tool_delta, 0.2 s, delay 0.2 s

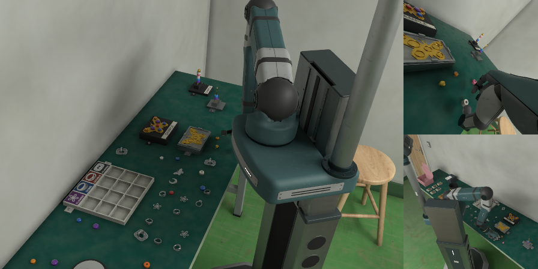R 195 1066 1365, 0 100 6, -6 -6 100, 20, tips 17 22 107, 17 71 108, 6 43 74. Base. Camera 1083, 4 60 80, 100 -6 0

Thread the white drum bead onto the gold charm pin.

R500499516500500500491t501506500i501493500m500500500 B500500500
